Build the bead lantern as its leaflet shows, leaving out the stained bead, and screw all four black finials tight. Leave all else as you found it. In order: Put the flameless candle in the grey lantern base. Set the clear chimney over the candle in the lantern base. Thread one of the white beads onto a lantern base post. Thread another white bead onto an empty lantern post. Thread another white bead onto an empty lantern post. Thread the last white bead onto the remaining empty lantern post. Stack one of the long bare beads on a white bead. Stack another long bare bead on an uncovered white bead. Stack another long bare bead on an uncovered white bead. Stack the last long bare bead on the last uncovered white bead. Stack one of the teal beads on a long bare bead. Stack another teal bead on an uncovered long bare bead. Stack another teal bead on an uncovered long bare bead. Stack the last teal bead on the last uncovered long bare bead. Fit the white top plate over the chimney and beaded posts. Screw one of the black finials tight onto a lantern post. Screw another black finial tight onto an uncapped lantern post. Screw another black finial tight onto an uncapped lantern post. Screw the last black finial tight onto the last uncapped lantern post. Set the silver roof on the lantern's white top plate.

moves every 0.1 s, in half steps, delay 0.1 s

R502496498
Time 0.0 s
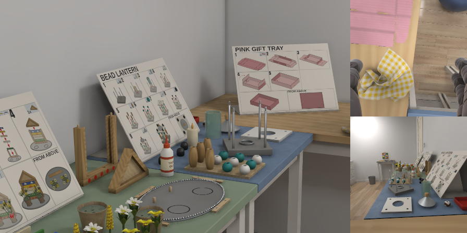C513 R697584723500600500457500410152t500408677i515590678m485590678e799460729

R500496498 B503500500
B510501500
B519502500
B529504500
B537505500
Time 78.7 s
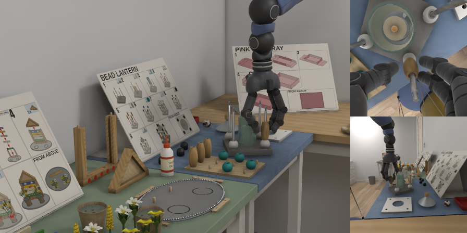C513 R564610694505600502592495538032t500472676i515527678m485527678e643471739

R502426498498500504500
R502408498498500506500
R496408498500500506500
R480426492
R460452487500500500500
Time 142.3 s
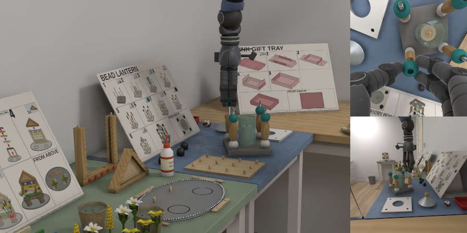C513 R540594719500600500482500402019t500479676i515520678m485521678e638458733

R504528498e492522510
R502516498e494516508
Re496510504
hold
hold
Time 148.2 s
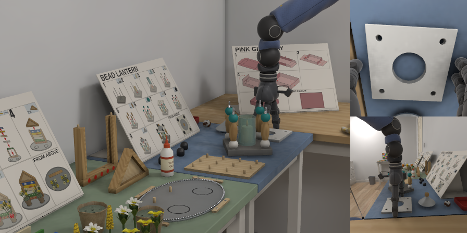C513 R576629750500600500450500413152t500408676i515590678m485590678e667481744

Ri500495500m500494500
Rt500505500i500494500m500494500
Rt500505500i500494500m500494500
Rt500505501i500494501m500494501
Rt500499501i500493501m500493501
Ri500493501m500493501
hold
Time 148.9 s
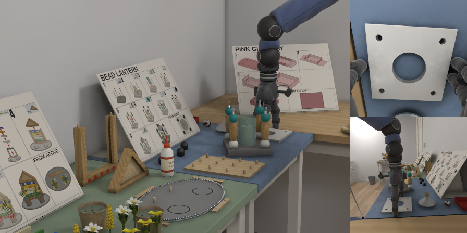C513 R576628750500600500450500413144t500416676i515582678m485582678e667481744

Ri500494500m500494500
Ri500494500m500494500
Ri500494501m500494501
Ri500493501m500493501
Ri500493501m500493501
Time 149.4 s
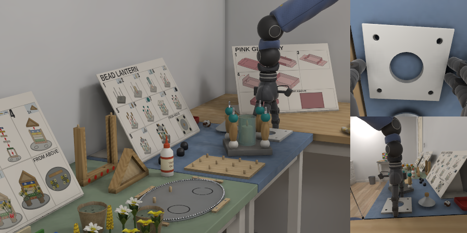C513 R576628750500600500450500413140t500414677i515576677m485576677e667481744

hold
Ri500494501m500493501
Rt500506501i500497501m500497501
Rt500510502i500494501m500494501
Rt500514503i500491502m500491502
Ri500489502m500489502
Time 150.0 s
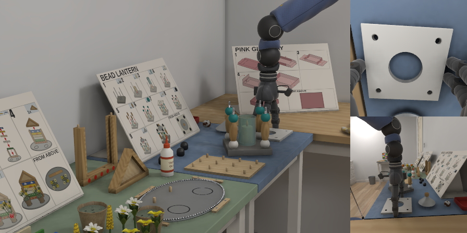C513 R576628750500600500450499413136t500415677i515574678m485574678e667480744

R502496498t500513502i500487502m500488502
R502478498m500487502
R502452496
R500422494
R500400492500498500500
R498392488500496500500e512444478
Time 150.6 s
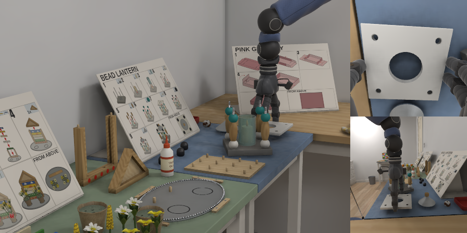C513 R576620750500600500450500413135t500416676i515573678m485573678e669475742

R492392484500494500500e510446476
R488396478500492498500t500514503i500490501m500490501e506452478
R484400468498488500500e502458480
R479406454498484500500
R473416442500480500500
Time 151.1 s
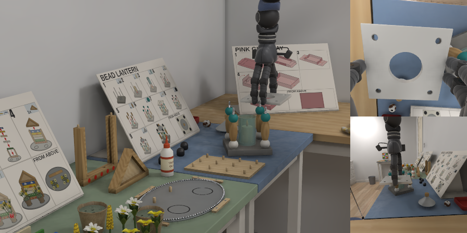C513 R573593745500600501456500410135t500416676i515573678m485573678e673459736

R465434428500476498500
R459452419500472498500
R455480411498468500500
R455502409498468500500e442504503
R455522409498468500500e432510503
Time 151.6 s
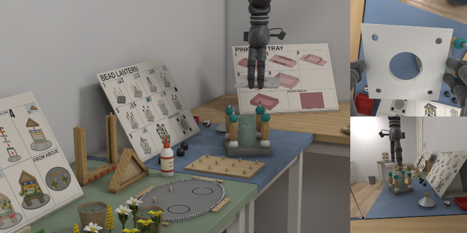C513 R563578726500600501478501402135t500416676i515573678m485573678e666453732

R457534415498470500500e430516505
R469538432498478502500
R479534454498484502500
R492520476
hold
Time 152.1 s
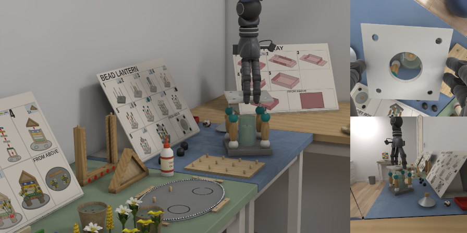C513 R553587707501600501502501400135t500416676i515573678m485573678e649455733

hold
hold
R500502494496500500500
R500508492494500500500
R502512494
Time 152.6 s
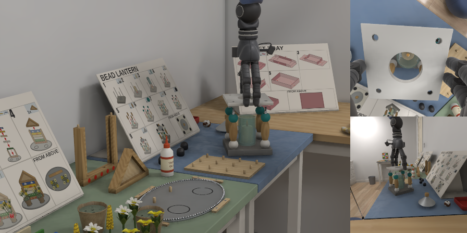C513 R553589706500600498503498400135t500416676i515573678m485573678e649457734

R502514496
R502514496
R502516498
R504516498
R504514498
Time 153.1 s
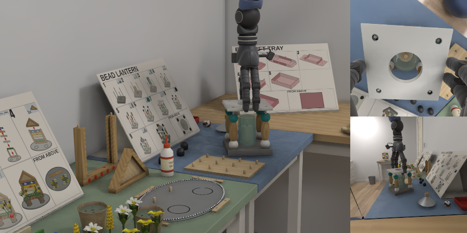C513 R553593705500600497502497400135t500416676i515573678m485573678e647460735

R502506498
hold
hold
Rt500511503i500492501m500492501
R502498498t500504501i500497500m500497500
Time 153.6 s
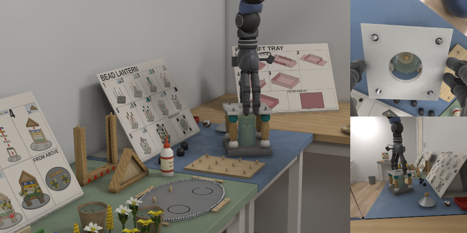C513 R553595706500600497502497400136t500415676i515573678m485574678e647461735

Rt500499500i500501500m500501500
Rt500498500i500502500m500502500
Rt500497500i500503500m500503500
Rt500496500i500504500m500504500
Rt500495500i500511500m500511500
Rt500499500
hold
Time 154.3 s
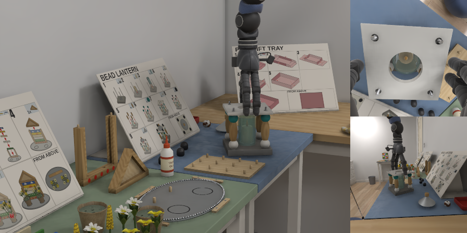C513 R553595706500600497502497400151t500409676i515583678m485583678e647461735

Rt500503501
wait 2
R502494498
R502482498504500500500
R502470496506500500500
R502476496
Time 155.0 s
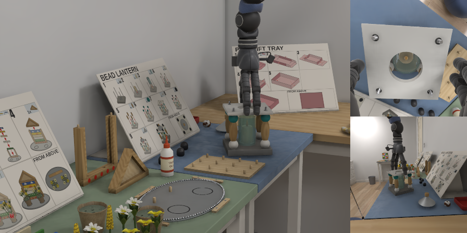C513 R553593706500600499503499400152t500412677i515587678m485587678e647458734

R502488498
hold
hold
R484480500500486502500t500504500i500495500m500494500
R466464500500470502500t500512500i500487500m500487500
